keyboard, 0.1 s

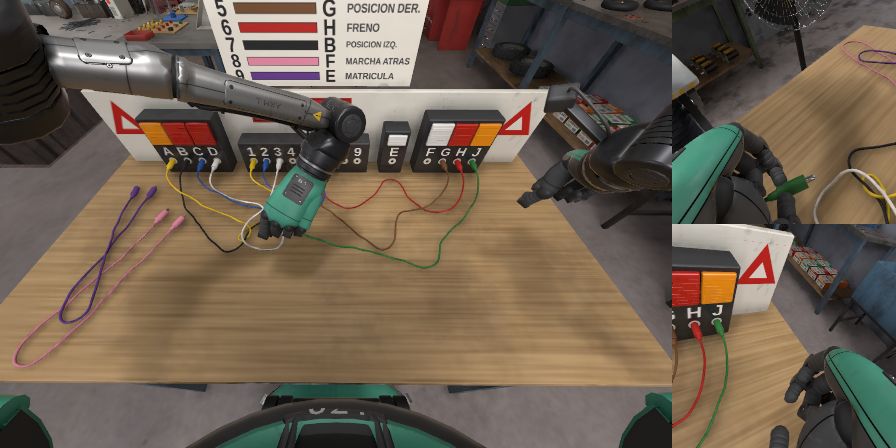R 349 313 308, -16 97 20, 77 0 64, 13, tips 17 27 106, 17 67 108, 6 43 74, -10 40 66, -21 39 60. L -112 359 273, -33 93 16, 41 -1 91, 0, tips 19 -35 106, 19 -56 107, 6 -45 63, -10 -43 56, -22 -41 51. Base. Head 0 46. Camera 450, 0 79 61, 100 0 0

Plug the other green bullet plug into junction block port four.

L> a1 w16 e8 x1
